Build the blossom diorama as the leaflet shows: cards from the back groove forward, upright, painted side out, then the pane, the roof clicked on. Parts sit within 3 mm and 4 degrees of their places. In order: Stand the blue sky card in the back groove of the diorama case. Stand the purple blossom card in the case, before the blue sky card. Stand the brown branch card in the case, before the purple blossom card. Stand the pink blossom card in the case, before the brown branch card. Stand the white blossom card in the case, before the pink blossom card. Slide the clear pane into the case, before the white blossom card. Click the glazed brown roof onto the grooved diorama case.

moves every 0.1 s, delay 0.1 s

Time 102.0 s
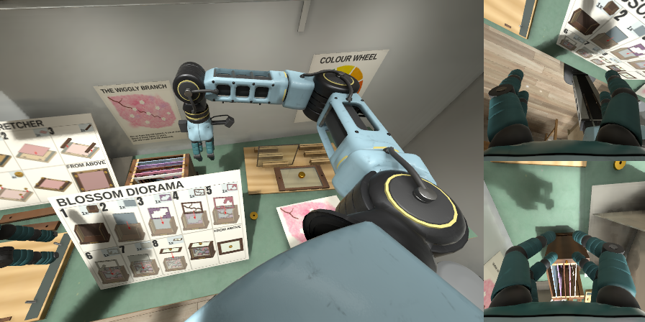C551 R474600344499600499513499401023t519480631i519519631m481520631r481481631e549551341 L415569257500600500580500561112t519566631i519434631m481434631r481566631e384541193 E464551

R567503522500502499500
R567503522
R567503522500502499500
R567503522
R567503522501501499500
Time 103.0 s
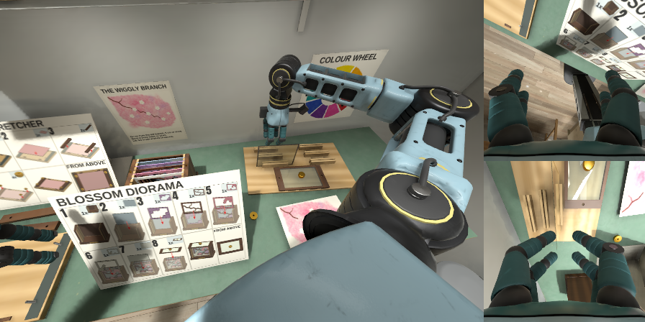C551 R531603365499600500509500400023t519480631i519519631m481520631r481481631e594551321 L415569258500600500580500561112t519566631i519434631m481434631r481566631e384541193 E464551

R539514512
R524517507
R512516503
R505511500
hold
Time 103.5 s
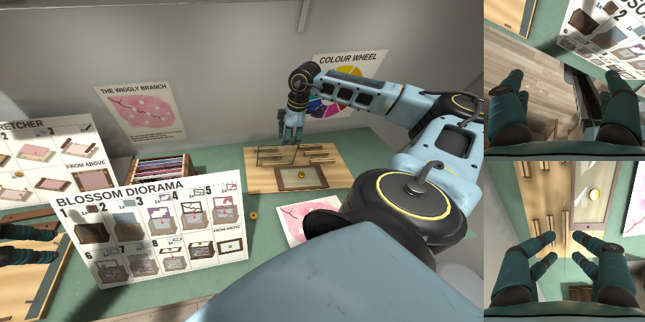C551 R541610369499600500508500400023t519480631i519519631m481520631r481481631e598551317 L415569258500600500580500561112t519566631i519434631m481434631r481566631e384541193 E464551

hold
hold
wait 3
R498499499
hold
hold
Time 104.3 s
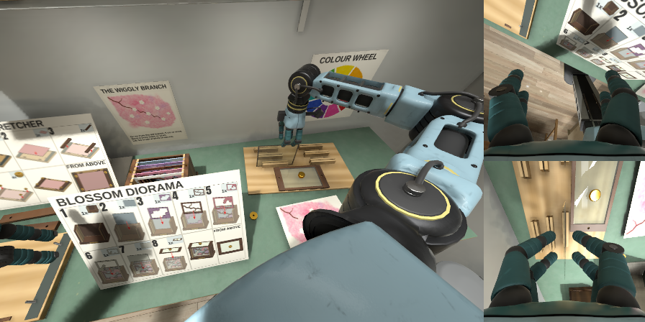C551 R541610369500600500508500400023t519480631i519519631m481520631r481481631e598551317 L415569258500600500580500561112t519566631i519434631m481434631r481566631e384541193 E464551

hold
hold
R501504498
R501510498
R502514497499500499500
R502514497
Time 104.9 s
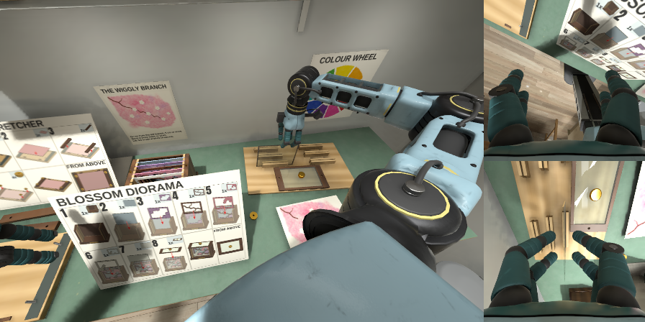C551 R541613368500600500508500400023t519480631i519519631m481520631r481481631e598551317 L415569258500600500580500561112t519566631i519434631m481434631r481566631e384541193 E464551

R501510498
hold
hold
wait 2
Rt500504500i500495500m500495500r500504500
hold
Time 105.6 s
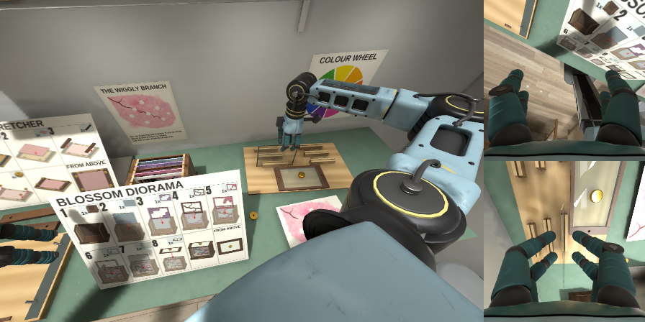C551 R542615368500600499508499400022t519481631i519519631m481520631r481481631e598551317 L415569258500600500580500561112t519566631i519434631m481434631r481566631e384541193 E464551

Ri500495500m500495500
Rt500504500i500495500m500495500r500504500
Ri500495500m500495500r500504500
Rt500504500i500495500m500495500r500504500
Rt500504500i500495500m500495500r500504500
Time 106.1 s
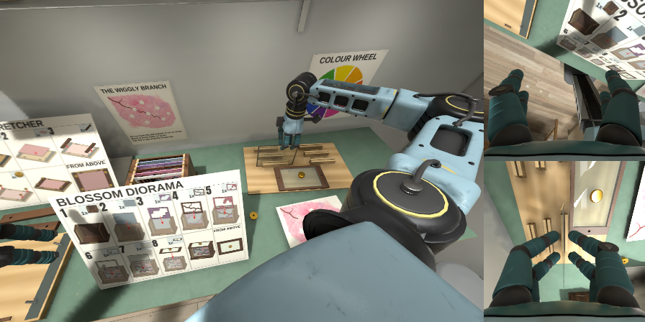C551 R542615368500600499508499400009t519487631i519512631m481512631r481487631e598551317 L415569258500600500580500561112t519566631i519434631m481434631r481566631e384541193 E464551

Rt500504500i500495500m500495500r500504500
Rt500504500i500495500m500495500r500504500
Rt500504500i500496500m500495500r500504500
Rt500500501i500499500r500504501
Rt500509496i500484492m500484492r500515493
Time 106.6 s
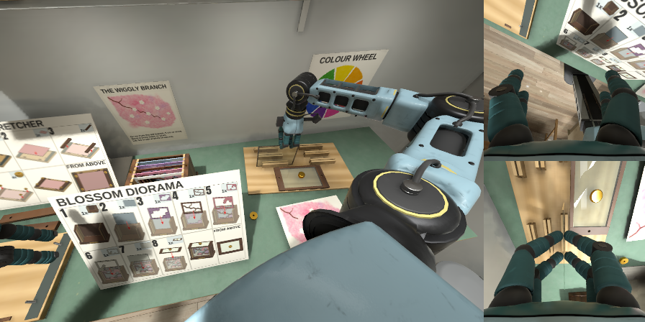C551 R542615368500600499508499400000t519491631i519507632m481507632r481491631e598551317 L415569258500600500580500561112t519566631i519434631m481434631r481566631e384541193 E464551

Rt500519488i500470479m500470479r500529480
Rt500527481i500461466m500461466r500538467
Ri500462468m500462467r500537469
Rt500525484i500463469m500463468
R500495499
R500489499
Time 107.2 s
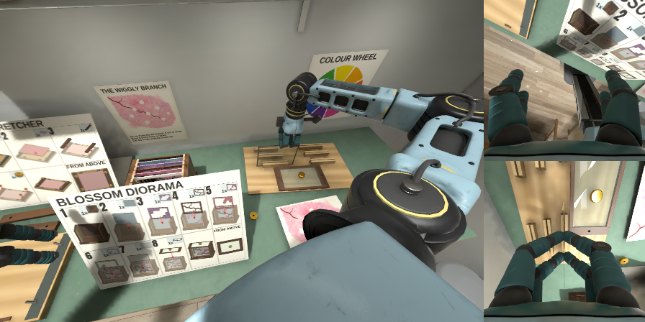C551 R542615368500600499508499400000t519493629i519504630m481505631r481493630e598551317 L415569258500600500580500561112t519566631i519434631m481434631r481566631e384541193 E464551

R500478499
R500465499
R500452499
R500441499
R500437498
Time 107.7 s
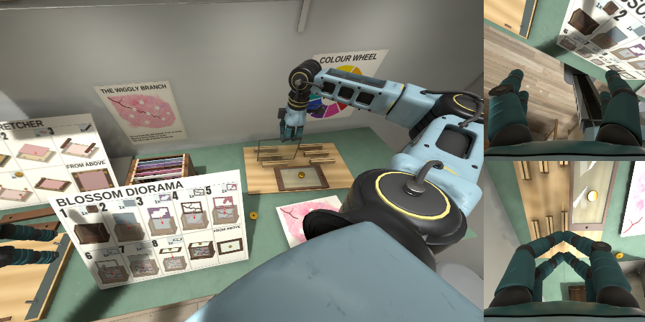C551 R542603368500600500508500400000t519493629i519504630m481505631r481493630e598550317 L415569258500600500580500561112t519566631i519434631m481434631r481566631e384541193 E464551

R500438498500500500500
R501447498
R500460498
R500474499
hold
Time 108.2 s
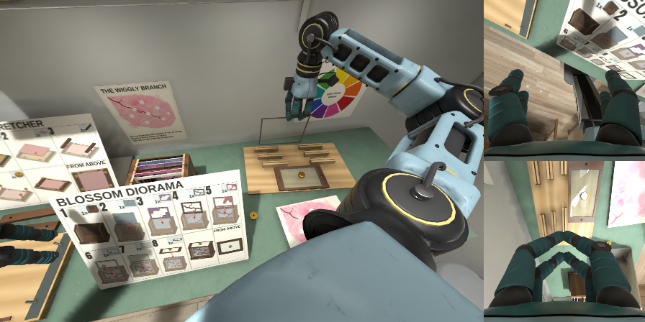C551 R542582368500600500508500400000t519493629i519504630m481505631r481493630e596549319 L415569258500600500580500561112t519566631i519434631m481434631r481566631e384541193 E464551

hold
hold
hold
R495499496
R489499494
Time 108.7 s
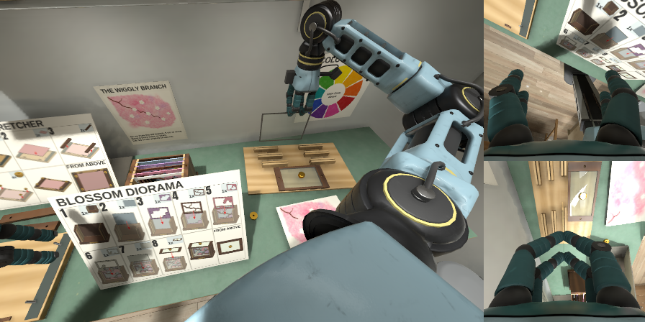C551 R541579368500600500508500400000t519493629i519504630m481505631r481493630e595549320 L415569258500600500580500561112t519566631i519434631m481434631r481566631e384541193 E464551

R478499490
R468499486500499500500
R456499481
R447499477499498500500
R441499474
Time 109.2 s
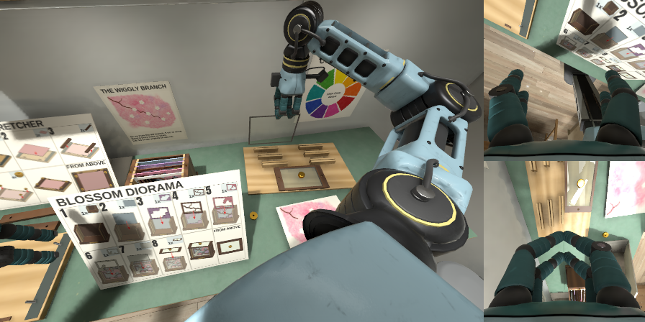C551 R527579362501600500509500400000t519493629i519504630m481505631r481493630e589549326 L415569258500600500580500561112t519566631i519434631m481434631r481566631e384541193 E464551

R439499473
R438499473500498501500
R438499473e455499524
R438499473499498501500e451497522
R438499473e449491519
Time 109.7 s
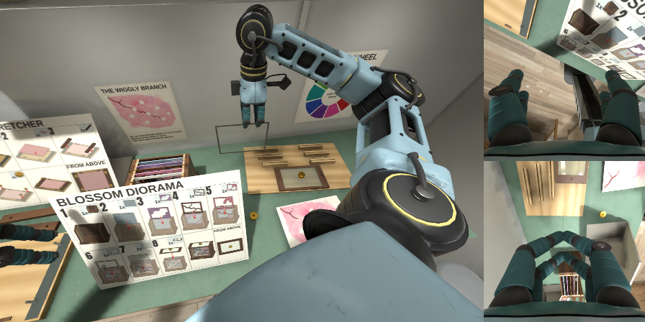C551 R502579351501600499512499401000t519493629i519504630m481505631r481493630e571549336 L415569258500600500580500561112t519566631i519434631m481434631r481566631e384541193 E464551

R438499473499498501500e449487515
R438499473e448483511
R438499473t500524485r500537468e444485508
R438499473500499501500e442487504
R438499473500498501500
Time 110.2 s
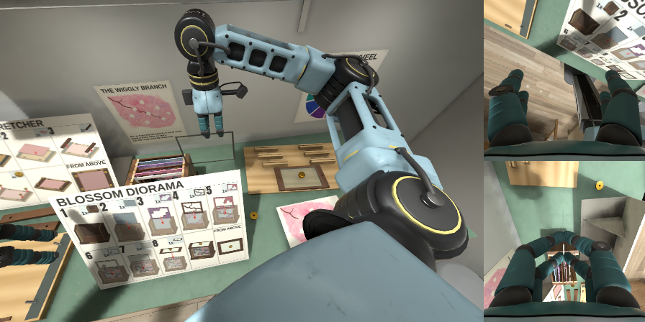C551 R475578340501600498514498401000t519493629i519504630m481505631r481494630e549544341 L415569257500600500580500561112t519566631i519434631m481434631r481566631e384541193 E464551

R439500473
R439500474
R440500475500499501500
R446500477
R454500480
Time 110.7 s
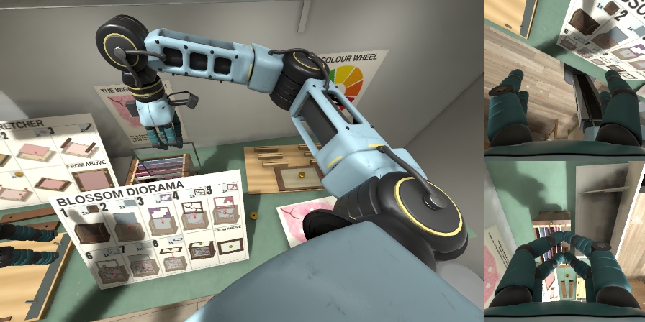C551 R450579329502600498516497401000t519493629i519504630m481505631r481494630e524541337 L415569257500600500580500561112t519566631i519434631m481434631r481566631e384541193 E464551

R466500485
R477500490
R488500495
hold
hold
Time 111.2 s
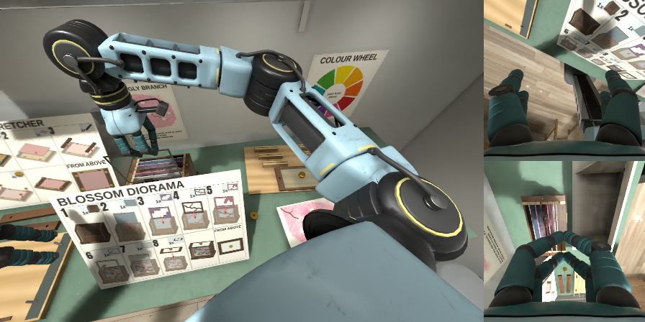C551 R440579325501600498516498401000t519493629i519504630m481505631r481494630e515540333 L415569257500600500580500561112t519566631i519434631m481434631r481566631e385541193 E464551

hold
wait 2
R503499500
hold
R503499500t500523485m500462467
hold
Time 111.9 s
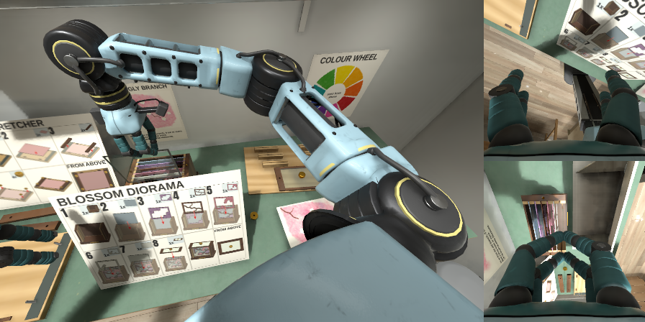C551 R440579325501600498516498401000t519493629i519504630m481505631r481494630e515540333 L415569257500600500580500561112t519566631i519434631m481434631r481566631e385541193 E464551

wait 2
R502500501
R502501503
R502502504
R502503505499500501500
R502503504
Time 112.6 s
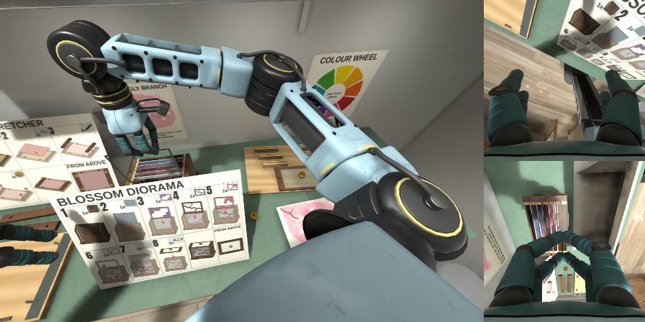C551 R441580326501600498516498401000t519493629i519504630m481505631r481494630e515541333 L415569257500600500580500561112t519566631i519434631m481434631r481566631e385541193 E464551

R502504503
R502505501
R502506500
R501506500
R501506500
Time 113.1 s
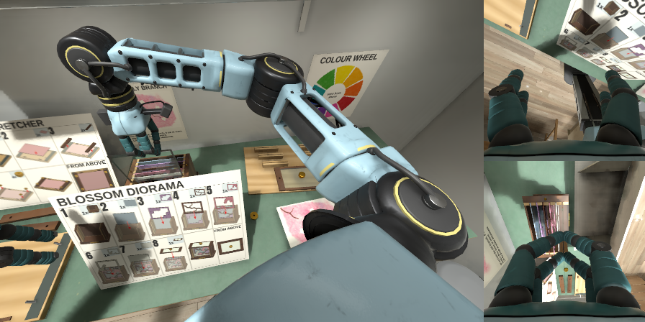C551 R441582327500600497516497401000t519493629i519504630m481505631r481494630e516542334 L415569257500600500580500561112t519566631i519434631m481434631r481566631e385541193 E464551

R501505500
hold
hold
hold
R502504499
R502510499
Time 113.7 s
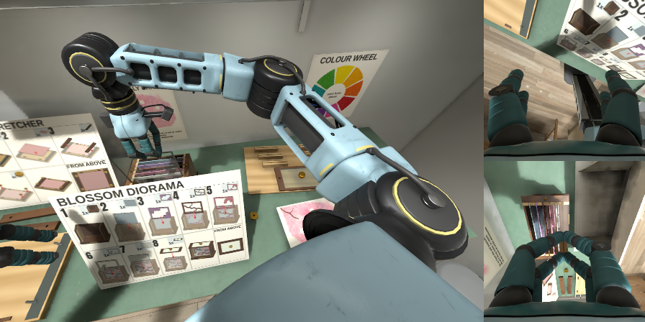C551 R441584327500600497516497401000t519493629i519504630m481505631r481494630e516543334 L415569257500600500580500561112t519566631i519434631m481434631r481566631e385541193 E464551

R502520500
R501529500
R501537500
R501541499500500500500
R502541499
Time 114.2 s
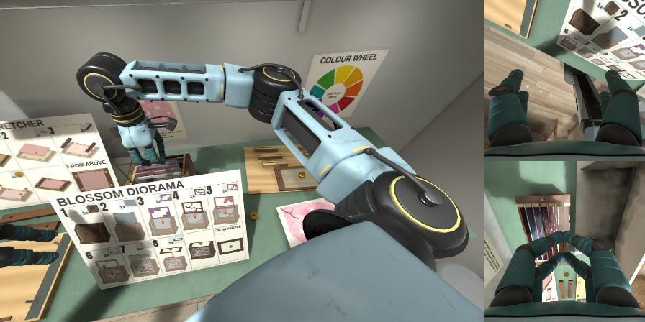C551 R441594327500600497516497401000t519493629i519504630m481505631r481494630e517548335 L415569257500600500580500561112t519566631i519434631m481434631r481566631e384541193 E464551

R502538499
R502530499500500500500t500523486m500462466
R502521499
R501512499
hold
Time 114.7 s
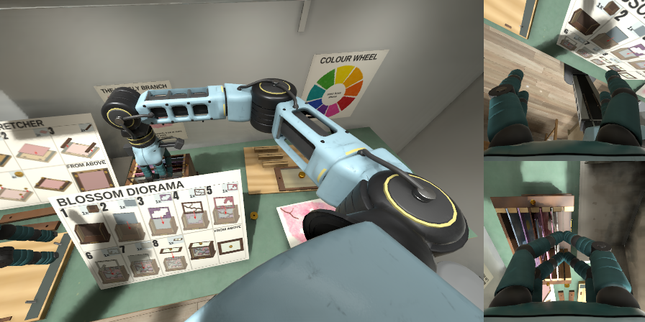C551 R441608327501600497516497401000t519493629i519504630m481505631r481494630e517554335 L415569257500600500580500561112t519566631i519434631m481434631r481566631e385541193 E464551

hold
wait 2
Rt500512494i500479487m500478486r500522486
Rt500499500i500500501m500501500r500501500
Rt500498500i500502500m500502500r500498500
Rt500496500i500504500m500504500r500496500
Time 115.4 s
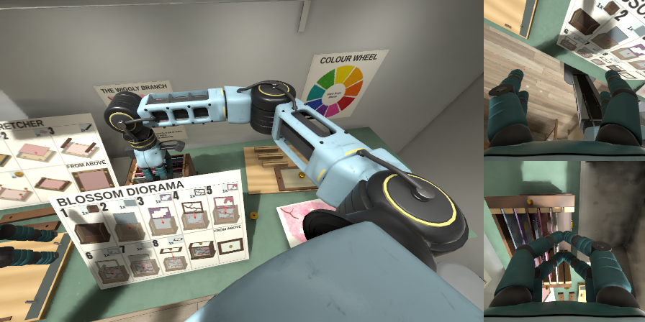C551 R441609327501600497516497401000t519492630i519506631m481506631r481492631e517554335 L415569257500600500580500561112t519566631i519434631m481434631r481566631e385541193 E464551

Rt500491500i500511499m500511499r500491499
Rt500489501i500513500m500512500r500490500
Rt500494501i500509500m500509500r500493500
Rm500504500r500497501
hold
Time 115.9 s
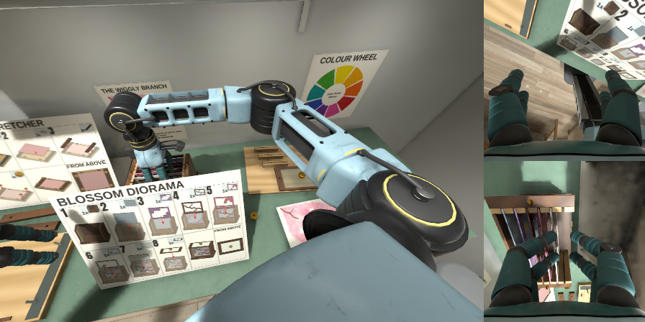C551 R441609327501600497516497401020t519481631i519518631m481518631r481482631e517554335 L415569257500600500580500561112t519566631i519434631m481434631r481566631e385541193 E464551

hold
R502494500t500489500i500511500m500511500r500489500
R502488502
R506478504
R511473507
R524476509
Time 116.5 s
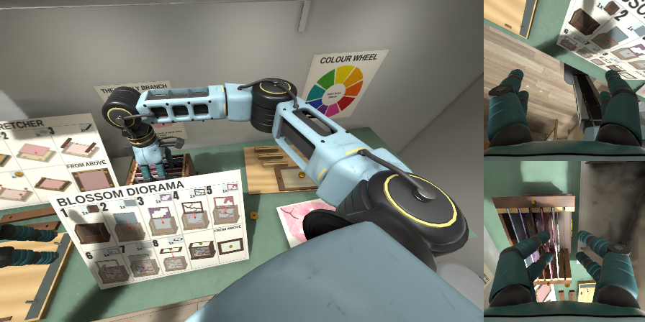C551 R441604328501600497516497401040t519471631i519528631m481528631r481472631e518552335 L415569257500600500580500561112t519566631i519434631m481434631r481566631e385541193 E464551

R538483513500501500500
R552491515
R561496517500501500500
R566499518500501499500
R568500517500501499500
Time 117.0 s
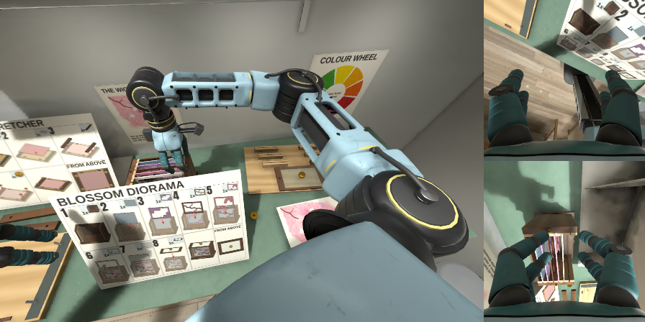C551 R459599334500600498515498401042t519471631i519529631m481529631r481471631e538550341 L415569257500600500580500561112t519566631i519434631m481434631r481566631e385541193 E464551

R568501516500502499500
R569502516
R569502515500501499500
R569503514500501499500
R569504513
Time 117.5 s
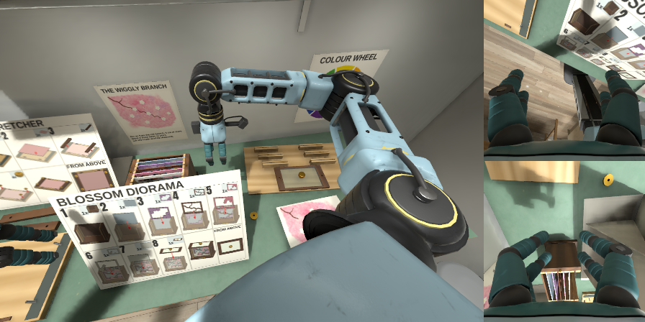C551 R487599342499600498513498401042t519471631i519529631m481529631r481471631e566551338 L415569257500600500580500561112t519566631i519434631m481434631r481566631e384541193 E464551

R569505512500501499500
R569505511500501499500
R569506509
R570507508501501499500
R570508507
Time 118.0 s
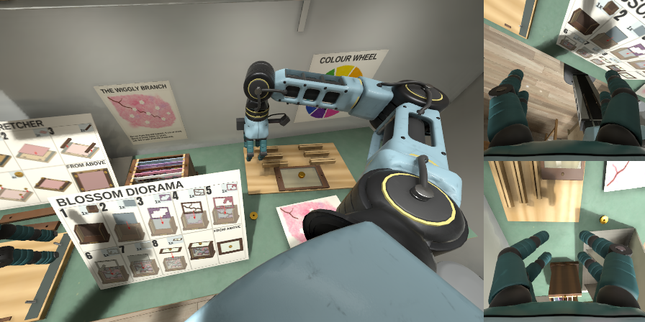C551 R515601347499600499511499401042t519471631i519529631m481529631r481471631e591551324 L415569258500600500580500561112t519566631i519434631m481434631r481566631e384541193 E464551

R570508506501502499500
R569509505e537497452
R567511504e531499452
R564515503500501499500e525501455
R559522502500501499500
